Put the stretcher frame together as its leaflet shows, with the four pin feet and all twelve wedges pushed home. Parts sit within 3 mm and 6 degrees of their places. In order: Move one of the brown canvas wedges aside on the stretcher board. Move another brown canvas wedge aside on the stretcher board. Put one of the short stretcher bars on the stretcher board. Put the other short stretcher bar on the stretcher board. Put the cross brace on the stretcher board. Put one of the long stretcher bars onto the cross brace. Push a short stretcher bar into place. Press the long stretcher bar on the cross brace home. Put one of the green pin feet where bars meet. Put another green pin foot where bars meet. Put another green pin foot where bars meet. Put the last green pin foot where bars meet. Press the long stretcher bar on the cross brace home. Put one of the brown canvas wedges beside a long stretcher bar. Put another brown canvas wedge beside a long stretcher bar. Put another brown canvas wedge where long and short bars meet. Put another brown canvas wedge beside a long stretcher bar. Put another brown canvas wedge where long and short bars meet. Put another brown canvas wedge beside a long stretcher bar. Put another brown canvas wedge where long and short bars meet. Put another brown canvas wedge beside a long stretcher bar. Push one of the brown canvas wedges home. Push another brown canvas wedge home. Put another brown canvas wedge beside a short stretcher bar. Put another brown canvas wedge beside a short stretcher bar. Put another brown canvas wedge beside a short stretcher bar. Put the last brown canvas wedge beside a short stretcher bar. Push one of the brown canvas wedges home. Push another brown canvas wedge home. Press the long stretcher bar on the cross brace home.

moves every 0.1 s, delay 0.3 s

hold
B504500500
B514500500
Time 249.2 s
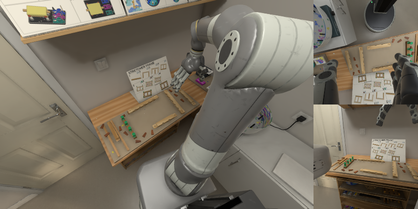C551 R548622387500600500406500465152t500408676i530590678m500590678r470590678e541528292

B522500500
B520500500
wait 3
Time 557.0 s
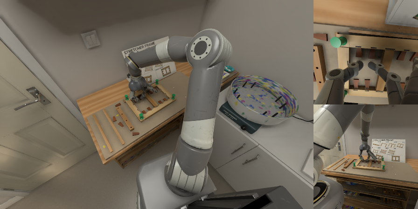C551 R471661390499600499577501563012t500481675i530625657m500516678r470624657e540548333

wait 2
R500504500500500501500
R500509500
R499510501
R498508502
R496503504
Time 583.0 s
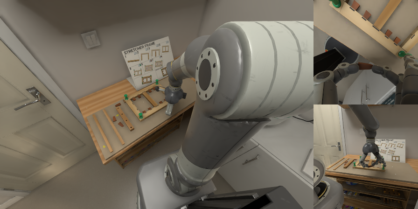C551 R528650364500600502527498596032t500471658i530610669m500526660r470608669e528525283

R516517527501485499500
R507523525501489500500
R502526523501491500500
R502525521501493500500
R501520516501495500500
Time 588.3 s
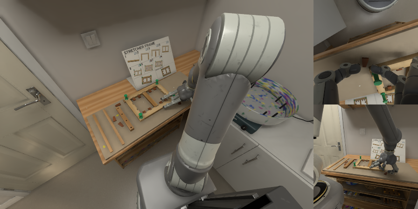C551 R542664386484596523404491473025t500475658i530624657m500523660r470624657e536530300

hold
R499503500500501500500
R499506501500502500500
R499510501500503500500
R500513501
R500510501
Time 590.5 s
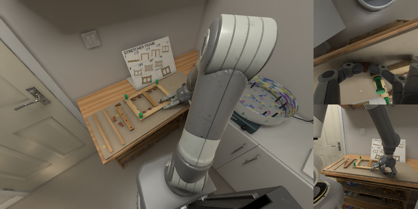C551 R542669387485596524403491477012t500481659i530623658m500517661r470623658e537531304

Ri500501499r500502499
hold
hold
R500497500
R500492500t500503499i500503498r500499500
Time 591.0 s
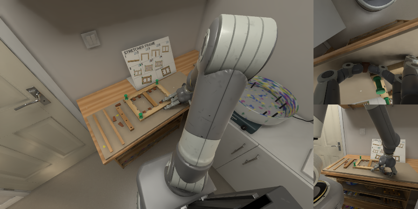C551 R542669387485596524403490477012t500481658i530613667m500516661r470614666e537531304

R500481500
R500471500r500497502
R497466502500502500500m500495497r500494504
R492466505499505500500
R480474512498512500500
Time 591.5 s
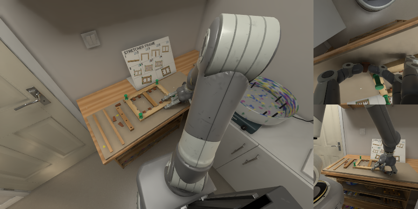C551 R542665387485596524403490477012t500481658i530614666m500516661r470614666e536530301

R470485519497520501500
R464494522496524501500
R463499523496525501500
R462500523497526501500
R461500524497527502500
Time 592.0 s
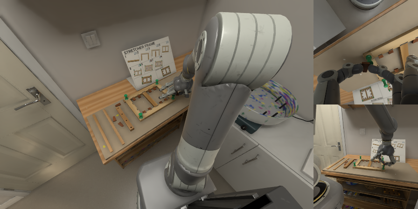C551 R532650393490597524401489501012t500481659i530615665m500516660r470608669e530528296

R460502524498527502500
R464509523498525502500
R470516519498521502500
R479524513499515502500
R487527508500509502500
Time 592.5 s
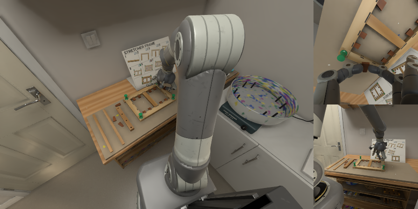C551 R513650405498598521411489545012t500481659i530615665m500516660r470608669e523531306

R493522504501505501500
R496515503501502501500
R498508501
R500503500500500500500
hold
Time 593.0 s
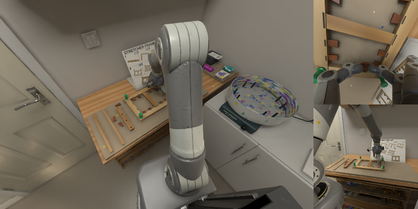C551 R502662411501598519426488566012t500481659i530615665m500516660r470608669e516538318

hold
hold
R501502501
R502504502500499500500
R504506503
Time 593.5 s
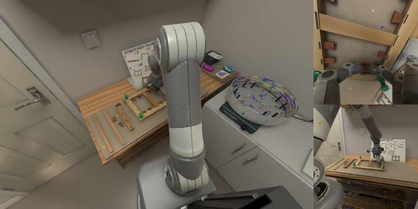C551 R502664412501598519427488567012t500481659i530615665m500516660r470608669e515539319

R505506503
R505504503
R504502504
R503500504
R502500504
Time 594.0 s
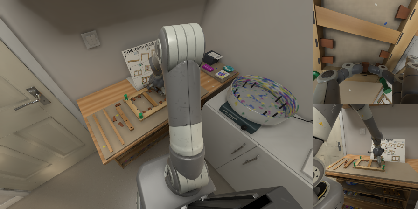C551 R503667413501598519426488566012t500481659i530615665m500516660r470608669e516540321

hold
hold
hold
Rt500502499m500498499
R501499500t500499500m500499500
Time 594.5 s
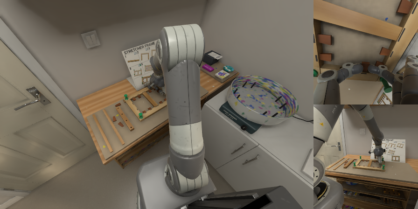C551 R505667415501598519426488566012t500481659i530615665m500516660r470608669e516541323

Rt500498500m500502500
R500498500500499501500t500497500m500503500
R498497499500498501500t500494500i500503498m500507500r500505497
R496495496500496500500i500506495r500510493
R490490491499489500500t500497499r500512491
R484485486499482500500m500501500r500510492
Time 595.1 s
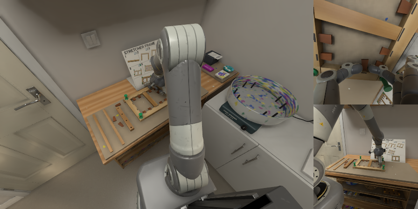C551 R505666414500598519425487565016t500479659i530615665m500518660r470608669e517540322

R477484480499474499500i500505496r500507494
R470487474498467499500t500497500i500505496m500503500
R465492470497462499500t500489501i500504496m500512500r500502498
R463497469497459499500t500489501
R461500467497457499500t500491500i500503497r500501499
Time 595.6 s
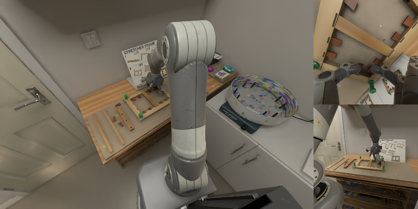C551 R496660407495598517408489537024t500475658i530621660m500523660r470623659e519537317

R460500467497457498500i500503497
R460500466498457497500
R460500466498457497500t500499500
R460500467498457498500i500503497
R460500467499457498500e488502501
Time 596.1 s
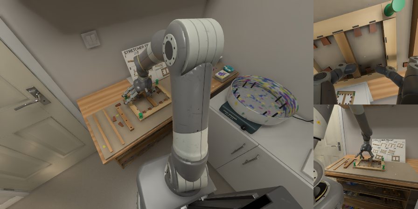C551 R475658389490599505409493459047t500464658i530621661m500534660r470624657e520534312

R460501467500457497500i500503497
R459501466500457497500i500503497
R461502467501459498500i500503497
R464504469501461498500i500503497
R469509473501465498500
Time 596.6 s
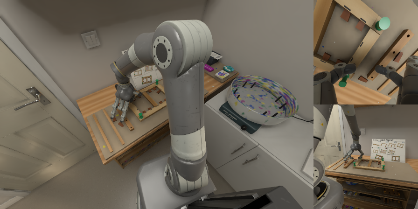C551 R451658368496600497477496403048t500463658i530618663m500534660r470624657e513535313

R474513479501471499500
R482511485501481500500
R489508490501489500500i500506495
R494505494500495500500
Ri500505496
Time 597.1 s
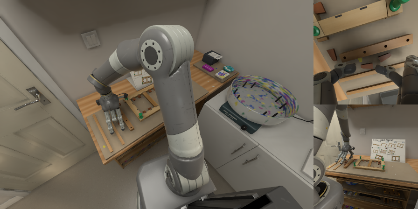C551 R436663355501600498534498406048t500463658i530616665m500534660r470624657e507538315

R500500500500500500500i500505496
Ri500505496
Ri500505496
hold
hold
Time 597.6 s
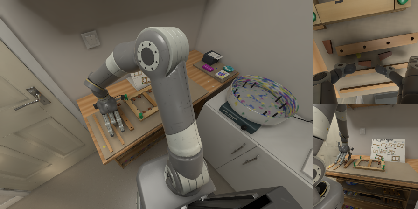C551 R434665353501600499541498409048t500463658i530622660m500534660r470624657e505539316

R499503500i500502498
R499506501500501501500
R499510501
R500512500500501500500
R500510500
R499505500
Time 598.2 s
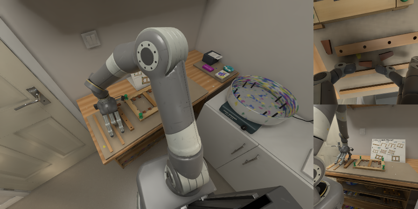C551 R433666353500600499540499408048t500463658i530623659m500534660r470624657e505540317

R500502500
hold
R500500500
Rt500504500i500502498m500496500
Rm500495500
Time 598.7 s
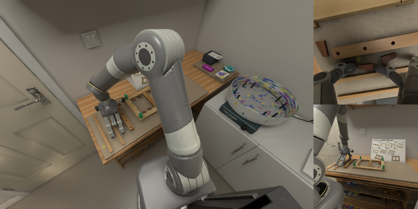C551 R433670353501600498539498408048t500463658i530623659m500534660r470624657e503541319

Rt500504500m500495500
Rt500506500m500495500
Rt500506500m500495500
Rm500495500
Rt500499500m500498500
Rt500499499i500501499m500497498r500498502
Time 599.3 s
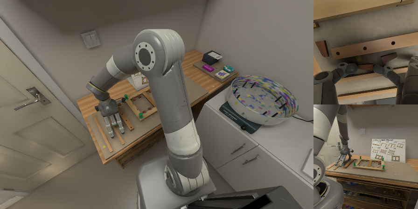C551 R433670353501600498539498408038t500468658i530622659m500529660r470624657e503541319

Rt500500499i500498501m500496498r500494505
Rt500502499i500496503r500493506
Ri500497502r500492506
Ri500499500r500492506
Rt500503499r500492505
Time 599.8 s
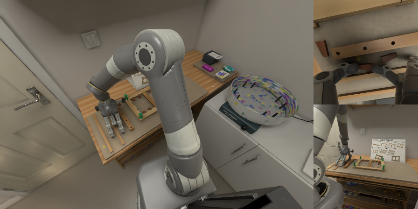C551 R433670353501600499539498408032t500470658i530618663m500525659r470621660e503541319

R500500500i500501499r500493505
R500498501i500501499
R500493501
R500482500
R500471500
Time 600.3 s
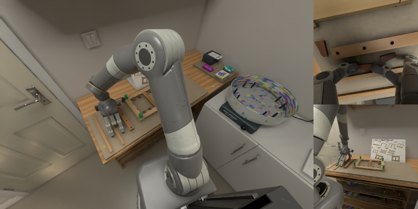C551 R433669353501600498539498408031t500470657i530613667m500525660r470611667e503541319

R502465502500502500500
R507466505500506500500
R516475511500516500500
R525485517499526500500
R534494524499533500500
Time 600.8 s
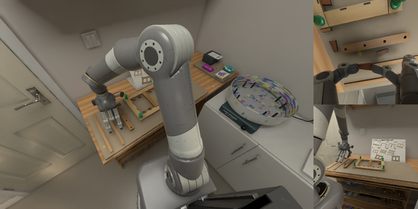C551 R434656354500600499537499407031t500471657i530610669m500525660r470608669e507537314

R539499527500538500500
R540500527500539500500
R540500528500540499500
R540500529500540499500
R540500528500539500500
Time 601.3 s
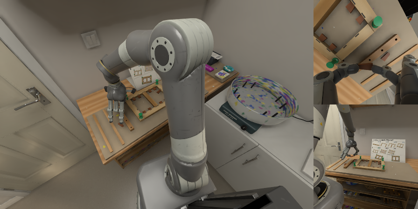C551 R450651365499600498480498402031t500471657i530610669m500525660r470608669e513533308

R540500527500539500500
R540500528500539499500
R540500528500539499500
R540500528500540500500
R540500527500540500500
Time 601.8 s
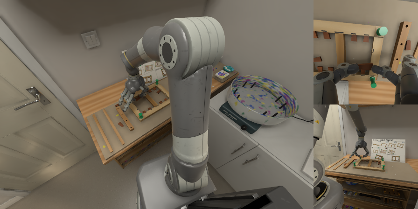C551 R472651381498600499418498443031t500471657i530610669m500525660r470608669e518533308

R539500527500539500500
R539500527500539500500
R540500528501540499500
R540500528501540499500
R540500528500539500500
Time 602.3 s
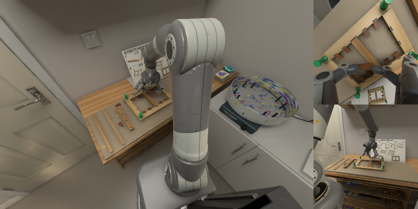C551 R496651398497600500403497524031t500471657i530610669m500525660r470608669e521535314

R540501527500539500500
R539501527501539500500
R537504526501537500500
R534508524500534500500
R529516520500529499500
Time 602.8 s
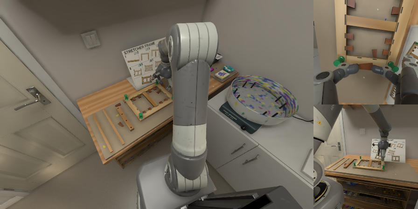C551 R516651412499600501441498581031t500471657i530610669m500525660r470608669e522539321

R522523516501523499500
R518527513501519500500
R517527512501517500500
R513522509501513500500
R509515506501508500500
